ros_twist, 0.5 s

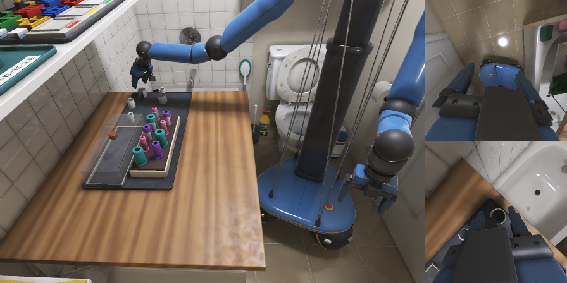R 224 -894 80, -11 -49 -87, -98 21 1, 54. L 510 150 55, 0 0 -100, 0 -100 0, 94. Camera 1078 -10 683, -66 -37 -66, -46 89 -4

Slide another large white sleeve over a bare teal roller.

right_twist: {linear: {x: -0.001, y: -0.001, z: -0.072}, angular: {x: 0.01, y: -0.01, z: 0.00}}
right_gripper: {position: 0.038}
left_twist: {linear: {x: 0.000, y: 0.000, z: 0.000}, angular: {x: 0.00, y: 0.00, z: 0.00}}
left_gripper: {position: 0.094}
